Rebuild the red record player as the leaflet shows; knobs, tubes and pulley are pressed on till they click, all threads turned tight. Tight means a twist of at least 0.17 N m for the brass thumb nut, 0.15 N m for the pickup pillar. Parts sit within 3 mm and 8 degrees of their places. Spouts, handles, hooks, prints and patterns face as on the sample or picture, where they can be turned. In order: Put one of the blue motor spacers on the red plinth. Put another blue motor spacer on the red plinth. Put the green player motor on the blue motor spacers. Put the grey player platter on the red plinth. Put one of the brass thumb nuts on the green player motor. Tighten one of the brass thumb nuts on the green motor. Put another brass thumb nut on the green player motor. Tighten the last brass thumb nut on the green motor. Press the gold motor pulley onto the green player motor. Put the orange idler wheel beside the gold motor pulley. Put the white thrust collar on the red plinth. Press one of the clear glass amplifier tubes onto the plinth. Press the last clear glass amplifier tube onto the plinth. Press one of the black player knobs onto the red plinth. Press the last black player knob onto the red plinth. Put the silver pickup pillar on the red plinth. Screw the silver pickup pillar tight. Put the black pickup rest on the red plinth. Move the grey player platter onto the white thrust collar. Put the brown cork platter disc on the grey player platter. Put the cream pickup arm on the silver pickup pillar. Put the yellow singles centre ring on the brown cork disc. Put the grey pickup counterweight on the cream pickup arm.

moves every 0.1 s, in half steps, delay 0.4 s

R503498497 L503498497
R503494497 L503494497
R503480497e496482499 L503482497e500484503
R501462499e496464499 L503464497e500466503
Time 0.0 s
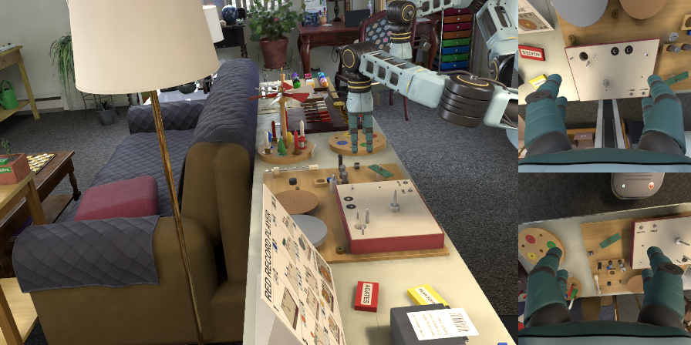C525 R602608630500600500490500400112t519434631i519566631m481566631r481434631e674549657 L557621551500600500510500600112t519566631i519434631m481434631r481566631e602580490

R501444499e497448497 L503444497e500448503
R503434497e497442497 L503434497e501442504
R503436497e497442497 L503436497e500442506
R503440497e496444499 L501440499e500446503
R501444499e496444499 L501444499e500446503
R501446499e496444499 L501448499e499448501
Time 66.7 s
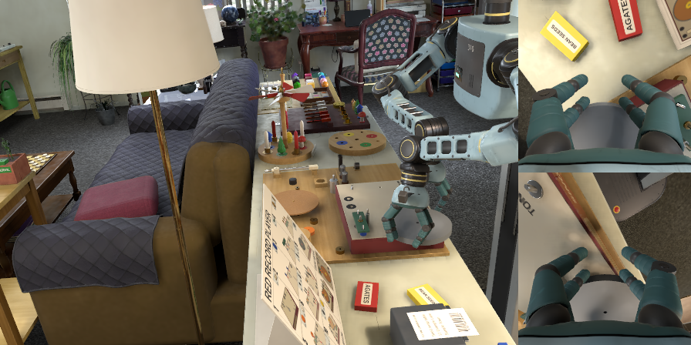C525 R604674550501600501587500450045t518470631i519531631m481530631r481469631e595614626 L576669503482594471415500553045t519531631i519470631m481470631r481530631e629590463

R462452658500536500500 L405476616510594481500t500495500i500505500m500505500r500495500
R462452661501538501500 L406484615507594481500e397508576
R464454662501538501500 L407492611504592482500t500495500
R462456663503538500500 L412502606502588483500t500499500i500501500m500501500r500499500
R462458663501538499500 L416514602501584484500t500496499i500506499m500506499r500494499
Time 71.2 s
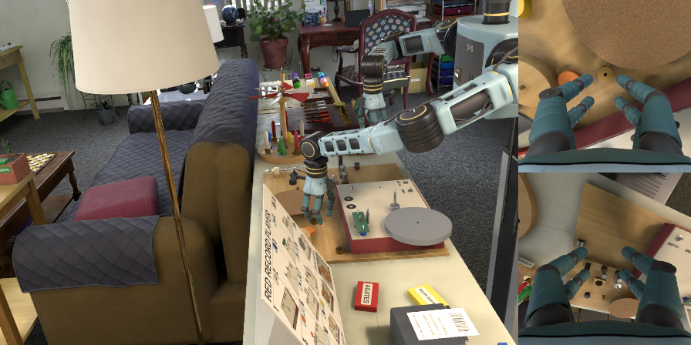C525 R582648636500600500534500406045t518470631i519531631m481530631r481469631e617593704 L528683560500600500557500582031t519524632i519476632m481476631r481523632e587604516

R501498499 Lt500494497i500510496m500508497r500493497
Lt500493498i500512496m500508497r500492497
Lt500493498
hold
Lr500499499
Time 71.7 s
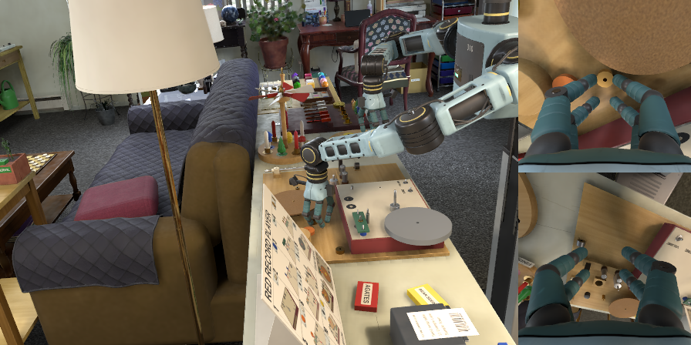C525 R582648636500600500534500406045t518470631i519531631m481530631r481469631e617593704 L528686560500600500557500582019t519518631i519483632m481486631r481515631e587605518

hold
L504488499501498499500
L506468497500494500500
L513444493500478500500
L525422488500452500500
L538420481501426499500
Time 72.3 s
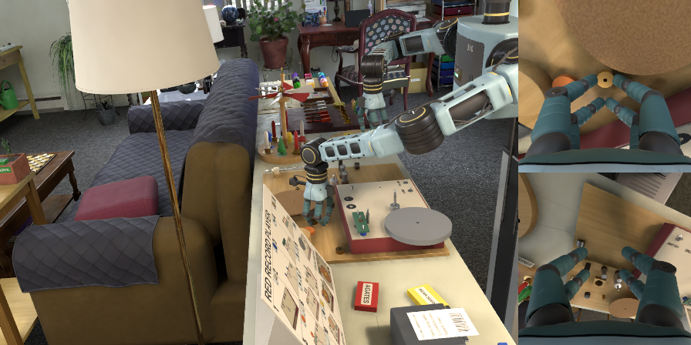C525 R582647636500600500534500406045t518470631i519531631m481530631r481469631e617593704 L528686560500600500557500582018t519518631i519484631m481493628r481508628e587605518

L545432479501410499500
L548450476500402497500
L549464475500398497500
L548470476500398497500
L550476476500398500500
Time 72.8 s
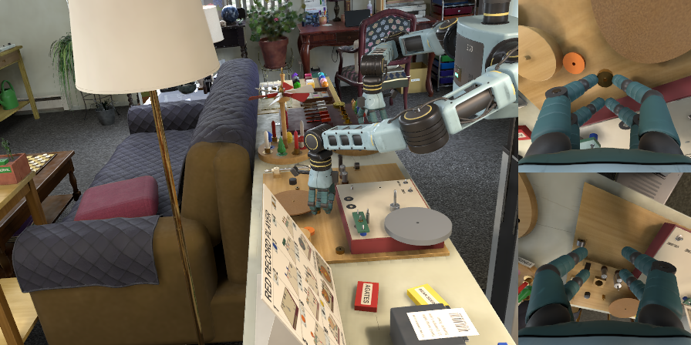C525 R582647636500600500534500406045t518470631i519531631m481530631r481469631e617593704 L532674558499600500533500594018t519518631i519484632m481493628r481508628e587601509

L550476476500398500500
L550476476500398500500
L549478478501400499500
L546480478500404497500
L543484481500408497500
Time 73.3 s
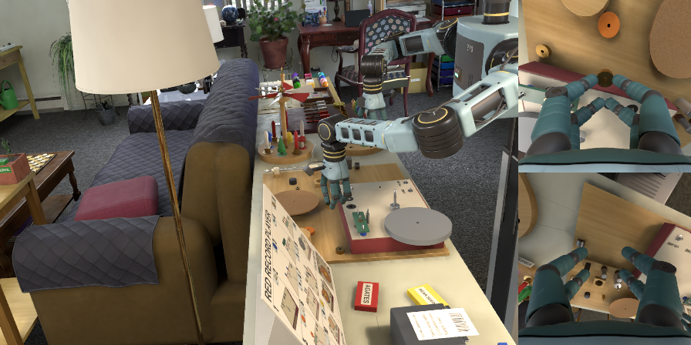C525 R582647636500600500534500406045t518470631i519531631m481530631r481469631e617593704 L541667553499600500464499593018t519518631i519484632m481493628r481508628e591599498

L541488481500414497500
L535496484500426500500
L529506487500442500500
L521510493500462500500
L511508494500478500500
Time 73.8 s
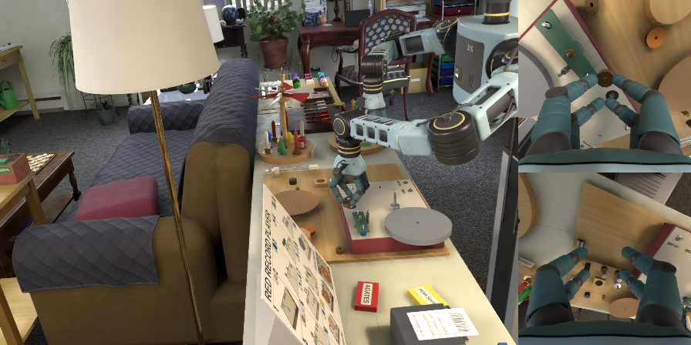C525 R582647636500600500534500406045t518470631i519531631m481530631r481469631e617593704 L550663549500600500413499549018t519518631i519484632m481493628r481508628e597600489

hold
hold
hold
hold
hold
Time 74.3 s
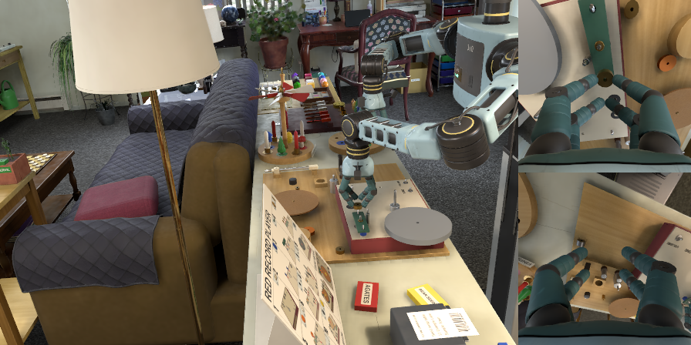C525 R582647636500600500534500406045t518470631i519531631m481530631r481469631e617593704 L555665547499600500402499518018t519518631i519484632m481493628r481508628e600601485

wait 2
L501502501
L503506503499500499500
L503510503
L503510503
L501510501
L501510499
L501510499
L501512499
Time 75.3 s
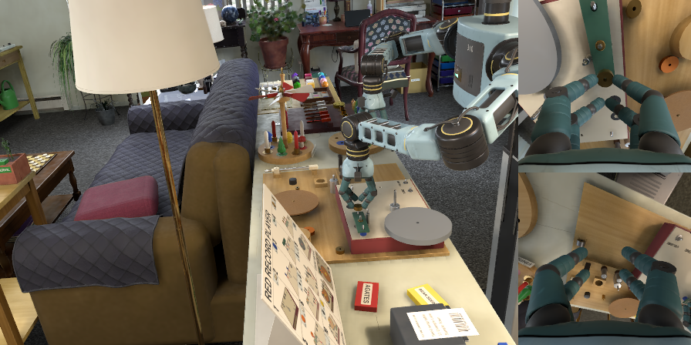C525 R582647636500600500534500406045t518470631i519531631m481530631r481469631e617593704 L555666547500600500402500517018t519518631i519484632m481493628r481508628e600602486

L503512500
L503512500
L503508500
hold
L503498500
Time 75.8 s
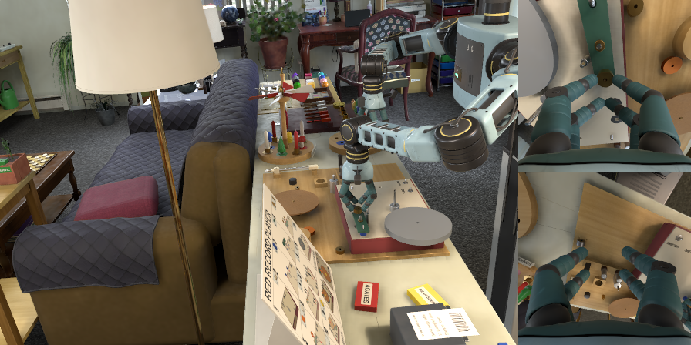C525 R582647636500600500534500406045t518470631i519531631m481530631r481469631e617593704 L555668547500600500402500517018t519518631i519484632m481493628r481508628e600603486

hold
hold
hold
hold
hold
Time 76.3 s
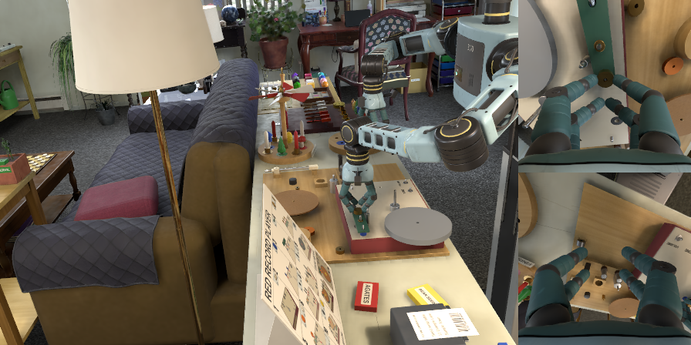C525 R582647636500600500534500406045t518470631i519531631m481530631r481469631e617593704 L555669547500600499401500517018t519518631i519484631m481493628r481508628e600603487

L503498500t500496499i500506498
L500496500501494499500t500499500i500501500
L494496500501454499500t500502500i500498500m500498500r500502500
L487496499500410500500t500504500i500496500m500496501r500504501
L482498496500372500500t500505499i500496499m500495500r500505500
L480500492499358501500m500496500r500504500
L480500486501352501500t500500499i500497500m500492501r500506501
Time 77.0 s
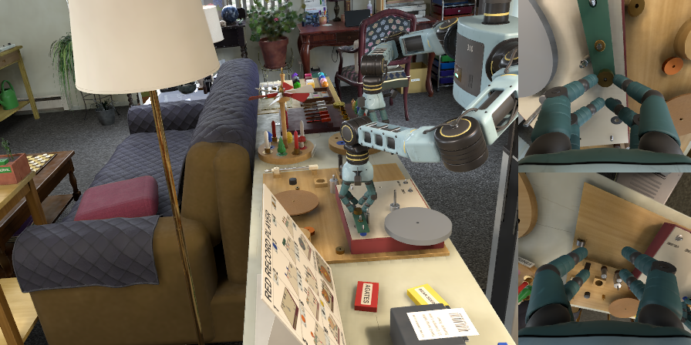C525 R582647636500600500534500406045t518470631i519531631m481530631r481469631e617593704 L555668547500600500401500516019t519518632i519483632m481493628r481508628e600603486

L483500483500352503500t500499500m500491502r500507502
L487500479499350501500i500499500m500492502r500507502
L491500478500350500500t500496501i500505500m500500502r500500502
L495500476500350500500
L501502476500358500500t500495500i500505500
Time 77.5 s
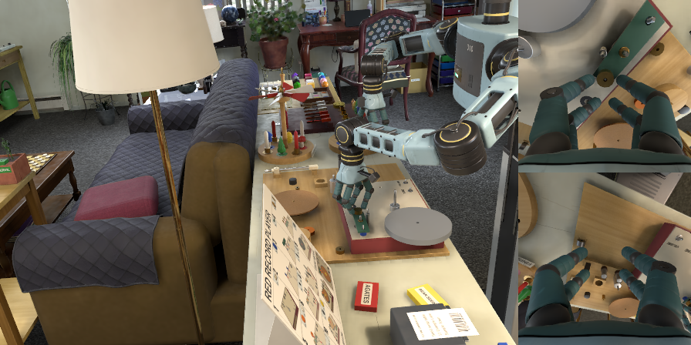C525 R582647636500600500534500406045t518470631i519531631m481530631r481469631e617593704 L551668546500600500425500434028t519523630i519478631m481486629r481515629e600606488

L504504482500398500500t500498499i500503499m500502499r500499500
L503504491499450501500t500495498i500509497m500508497r500493498
L500504503499526501500t500490496i500517493m500515494r500486494
L500502514500588500500t500488495i500521491m500517492r500483492
L502502521500630500500m500512494r500488494
